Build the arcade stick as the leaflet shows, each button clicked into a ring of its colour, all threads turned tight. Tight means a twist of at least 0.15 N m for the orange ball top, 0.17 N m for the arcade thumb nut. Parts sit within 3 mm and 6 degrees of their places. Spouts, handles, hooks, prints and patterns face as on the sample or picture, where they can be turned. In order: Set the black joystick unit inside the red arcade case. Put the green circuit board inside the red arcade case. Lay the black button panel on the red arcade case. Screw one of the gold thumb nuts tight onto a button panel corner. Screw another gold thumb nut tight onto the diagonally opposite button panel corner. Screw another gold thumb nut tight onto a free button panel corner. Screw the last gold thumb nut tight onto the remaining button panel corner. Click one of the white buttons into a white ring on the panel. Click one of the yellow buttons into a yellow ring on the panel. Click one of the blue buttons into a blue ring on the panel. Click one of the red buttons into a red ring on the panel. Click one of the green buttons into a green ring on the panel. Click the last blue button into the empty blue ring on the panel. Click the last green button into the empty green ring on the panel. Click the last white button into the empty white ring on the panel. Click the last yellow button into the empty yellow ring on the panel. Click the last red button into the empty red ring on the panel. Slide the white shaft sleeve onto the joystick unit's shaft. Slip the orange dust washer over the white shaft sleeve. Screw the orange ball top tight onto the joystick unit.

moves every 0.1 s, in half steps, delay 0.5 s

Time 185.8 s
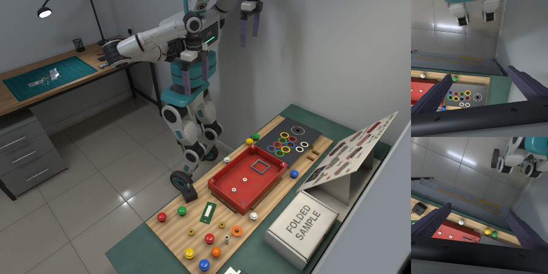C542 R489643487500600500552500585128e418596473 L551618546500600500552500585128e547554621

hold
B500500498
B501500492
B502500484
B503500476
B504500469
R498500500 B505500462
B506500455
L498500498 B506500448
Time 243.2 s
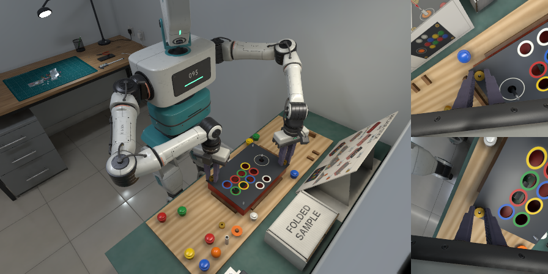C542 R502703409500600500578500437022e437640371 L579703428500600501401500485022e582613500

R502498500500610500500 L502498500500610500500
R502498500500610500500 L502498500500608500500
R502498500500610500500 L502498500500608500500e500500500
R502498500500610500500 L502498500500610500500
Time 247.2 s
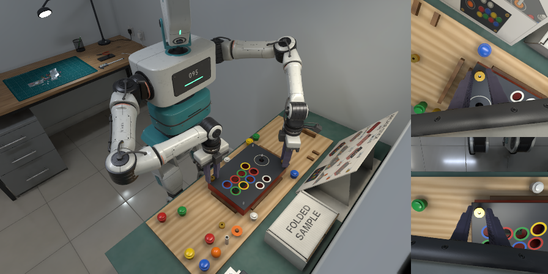C542 R502703410500600500567500574030e438636370 L579704428500600500508500400031e581609499

R500500500500456500500 L500500502502454500500
R500500500500480500500 L500500500500480500500
L500500498500494500500
R500500500500498500500
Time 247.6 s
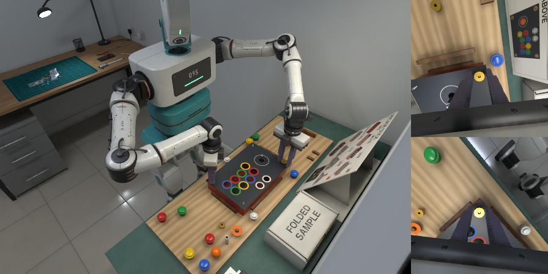C542 R502703409500600500484500599030e439633370 L579703428500600500583500444031e580606497

hold
hold
R500500500500500500490
hold
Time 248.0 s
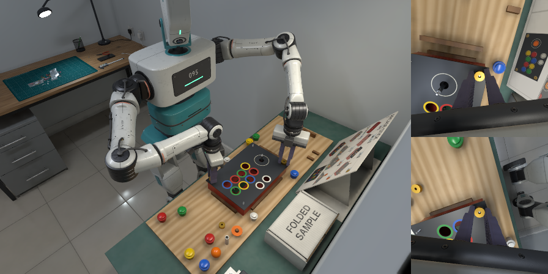C542 R502703409500600500471500596022e439633370 L579704429500600500590500456022e580605497

hold
R500500500500514500500 L500500498500514500500
R500500500500532500500 L500500498500534500500
R500500500500564500500 L500500498500566500500
R500500500500594500500 L500500498500594500500
R500500500500608500500 L500500498500608500500
R500500500500610500500 L500500500500612500500
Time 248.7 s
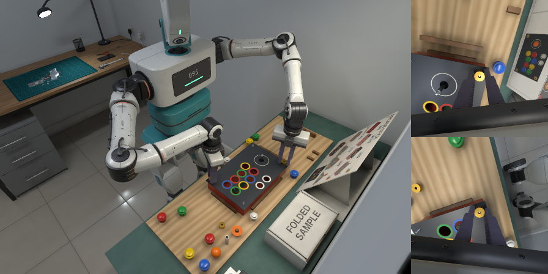C542 R502703409500600500474500597022e439633370 L579704429500600500588500453022e579605497

R500500500500610500500 L500500500500612500500
R500500502500610500500e498504500 L500500500500610500500
R500500502500608502500 L500500500500608502500
R500500502500608502500 L500500500500610502500
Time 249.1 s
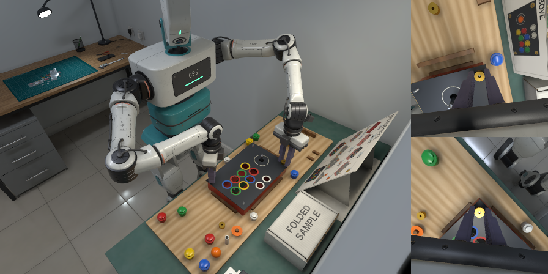C542 R502703409500600500537500593022e438635370 L579704429500600500544500410022e581608498

R500500502500610500500 L500498500500610500500e502506502
R502500502500610500500 L500498502500610500500
R502500502500610500500 L500498502500610500500
R502500502500610500500 L500498502500610500500
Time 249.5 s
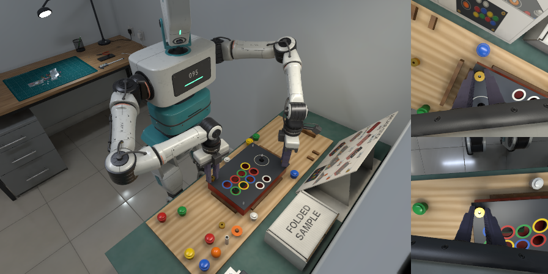C542 R502703409500600501593500536022e438636370 L579704428500600500462500407022e582611499

R502500502500608502500 L500498502500610500500
R502500502500608502500 L502498502500608500500e502504504
R502500502500610500500 L502498502500608500500
R502500500500610500500 L502498502500610500500
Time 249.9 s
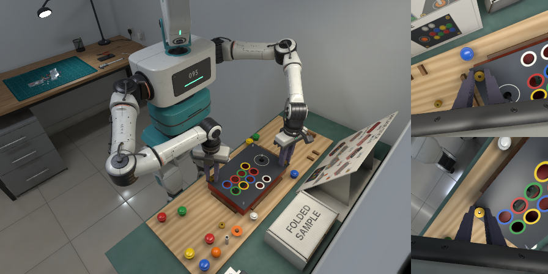C542 R502703409501600500584500446022e437639371 L579704428500600500403500476022e582613500

R502500500500610500500e498508502 L502498502500610500500
R504500500500610500500 L504498502500610500500
R504500500498610500500 L504498502500610500500
R502500500498610500500 L504498502500608500500e500500498
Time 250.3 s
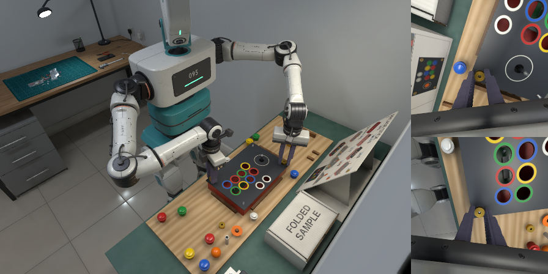C542 R502703409500600500517500401022e437642371 L579704428500600500417500555022e583615500

R502500500498610500500 L504498500500608500500
R502500500498608500500 L504498500500610498500
R502498500498608500500 L504498500500610498500
R502498498500610500500 L504498500500610500500
